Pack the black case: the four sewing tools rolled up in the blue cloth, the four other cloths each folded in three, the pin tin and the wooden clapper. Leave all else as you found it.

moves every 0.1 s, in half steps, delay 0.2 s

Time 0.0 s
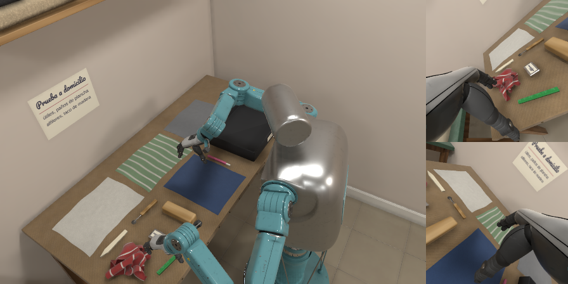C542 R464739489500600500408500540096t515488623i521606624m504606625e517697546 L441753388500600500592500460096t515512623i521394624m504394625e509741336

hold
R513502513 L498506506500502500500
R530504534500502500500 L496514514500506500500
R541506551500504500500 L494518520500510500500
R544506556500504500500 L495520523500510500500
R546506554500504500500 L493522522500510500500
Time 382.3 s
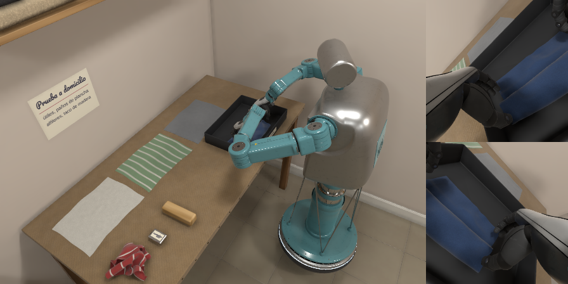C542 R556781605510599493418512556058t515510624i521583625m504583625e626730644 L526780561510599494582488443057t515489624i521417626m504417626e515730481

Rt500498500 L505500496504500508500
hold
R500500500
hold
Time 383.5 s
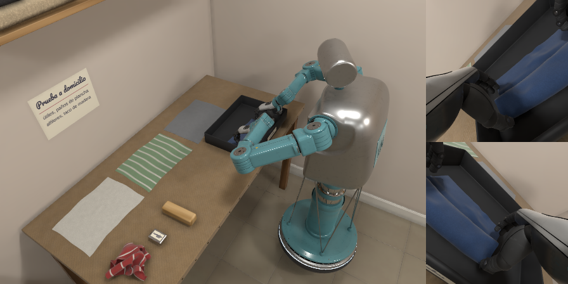C542 R559786603497600502418497557069t515505624i521588625m504589625e629734643 L528786559497600502582503443068t515495624i521411626m504411626e517734478

R501522498 L500520500
R500520500502500501500 L500518500502500501500
R500518500 L500518500
R500512500 L500514500502500501500
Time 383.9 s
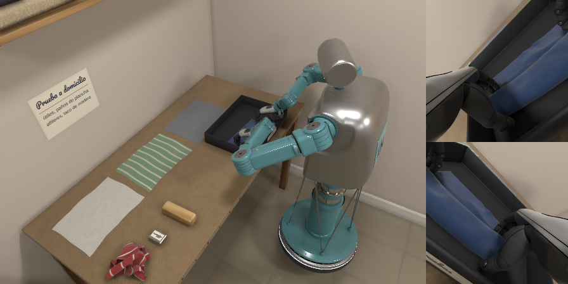C542 R560791602495600503418494557070t515504624i521589625m504589625e631737642 L528791559495600503582506443069t515495624i521411626m504410626e518737477

R500508500501500503500t500501500 L500510500t500499500i500501500m500502500
Rt500506500i500497500m500498500 Lt500497500i500500499m500501500
Rt500503500i500498500 L500502500501500503500t500494500i500502500m500502499
R500500500502500501500t500503500i500498500 L500500500t500497500i500502500m500503500
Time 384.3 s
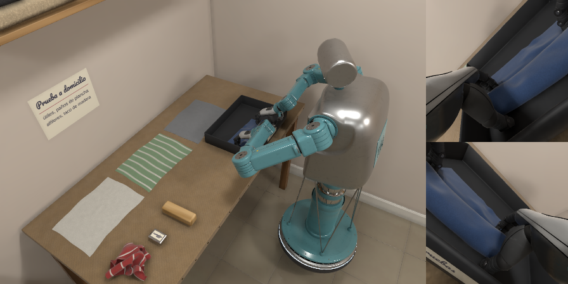C542 R560794602494600504418493557069t515505624i521589625m504589625e631739642 L528794559495600504582507443068t515495624i521412626m504411626e519739477

Rt500506500i500496500m500497500 Lt500497500i500503500m500502500
R500500500502500501500t500501500i499500500m500499500 L500500500502500501500t500494500i500504500m500503500
R500500500501500503500t500504500i500497500m500498500e496496502 Lt500495500e497496501
R501500498501500503500t500501500m500498500 L500502500502500504500t500494500i500504500m500503500
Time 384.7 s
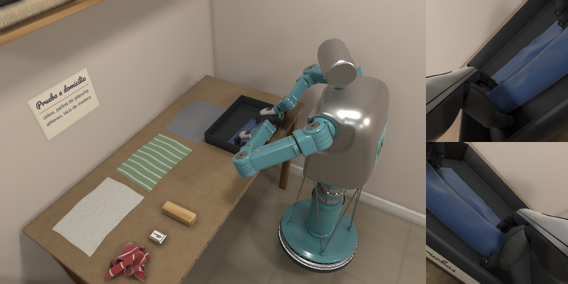C542 R560793602493600505418492557060t515511624i521585625m504586625e631739642 L528793559494600505582508443062t515492624i521415625m504414625e519739477

R500500500502500501500t500502500i500499500m500499500 Li500504500m500503500
R500500500502500501500t500506500i500497500m500497500 Lt500494500i500504500m500503500
R500502500502500501500t500507500i500496500 L498502499502500501500m500503500
R500502500501500503500t500506500i500496500m500497500 Lt500494500i500503500m500503500
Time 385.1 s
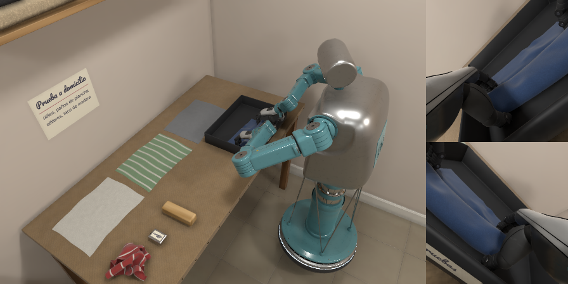C542 R560793602492600506418490556057t515512624i521583625m504585625e631739642 L528793559492600506582510443053t515487624i521419626m504418625e519739477

R500502500501500503500t500506500i500496500m500497500 L500502500501500503500t500494499i500504499m500504499
R499502502502500501500i500496500m500496500 L500502500501500503500t500494499i500504499m500504499
R499502502502500501500t500505499i500496499m500496499 L500502500502500504500i500504500m500504500
Rt500505499i500496499m500496499 Lt500497500i500503500m500503500
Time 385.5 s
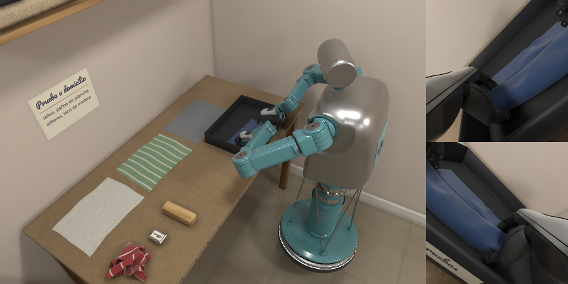C542 R560793602490599506418489556045t515519624i521578625m504581626e631739642 L528793559491599506582511443042t515480624i521424625m504422625e519739477

R500500500502500501500t500505500i500497500m500497500 Lt500497500i500503500m500503500
R500500500503500502500t500503500i500498500 Lt500496500i500503500m500503500
Rt500503500i500498500m500498500 L500500500502500501500i500503500
Rt500503500i500497500m500497500 Lt500496500i500503500m500503500
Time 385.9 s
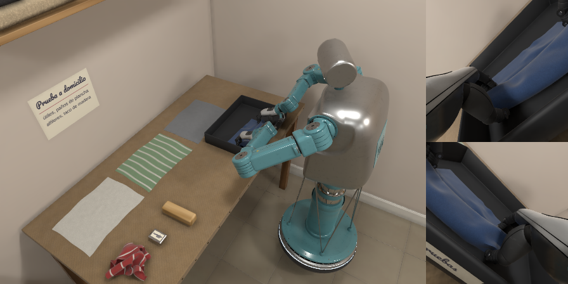C542 R560793602490599507418487556035t516525624i521574625m504576625e631739642 L528793559490599507581513443035t515477624i521428625m504426625e519740477

R500500500499500502500i500497500 Li500503500
Rt500503500i500497500m500497500 Lt500497500m500503500
Rt500503500i500497500m500497500 Lt500497500i500503500m500503500
Ri500497500m500497500 Lt500497500m500503500
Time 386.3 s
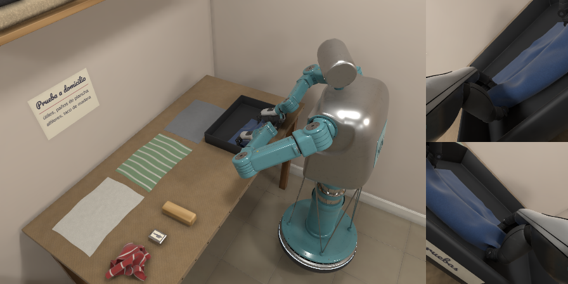C542 R560794602489599508418486556029t516528624i521570625m504573625e631740642 L528794559489599508581513444027t516473624i521432625m504429625e519740477

Rt500503500i500497500m500497500 Lt500497499i500503499m500503500
Rt500503499i500497500m500497500 Lt500497499i500503499m500503500
Rt500503499m500497500
Rt500503499i500498499 Lt500498500
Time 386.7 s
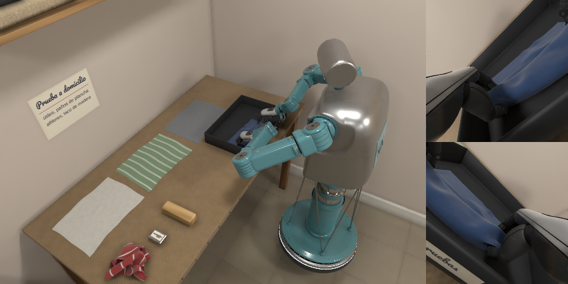C542 R560793602489599508418486556022t516531624i521567625m504569625e631740642 L528793559489599508581514444020t516469623i521435624m504433625e519740477

Rm500498500
Ri500499500 Li500501500m500501500
Lt500499500
Rt500501500i500499500 Lt500499500m500501500
Lt500498500i500501500m500501500
Rt500502500i500499500m500499500 Li500502500
Ri500499500 Lm500501500
Lt500499500m500501500
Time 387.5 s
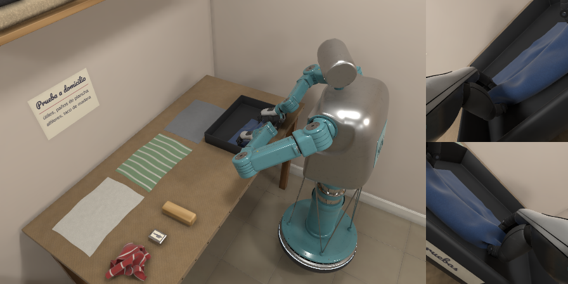C542 R560793602489599508418486556015t516535623i521563624m504566625e631740642 L528793559489599508581514444014t516466623i521438624m504436625e519740477

Ri500499500m500499500 Lt499498500i500501500m500502500
Rt499501500i500499500 Li500501500
Ri500499500 Li500502500
Ri500499500m500499500 Lt500498499m500501500
Rt500501500i500499500 Li500502500m500501500
Ri500499500 Lm500501500
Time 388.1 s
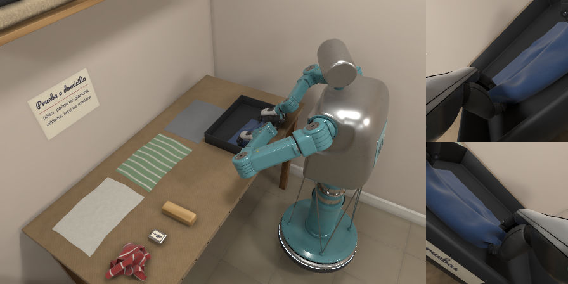C542 R560793602489599508418486556012t515536623i521562624m504564625e631740642 L528793559489599508581514444009t516464623i521440624m504438625e519740477

Rt500502500i500499500m500499500 Lm500501500
R499498502499500497500t500503500i500498500 L500498500t500498500i500501500m500501500
R496492502498500496500m500498499 L502492501498500496500
R493484503496500492500t500503499i500497499 L499486502494500494500i500502500m500501500
R491480503494500491500m500498499 L498482503492500490500t500498500m500502500
R491482503492500490500 L498482503493500488500
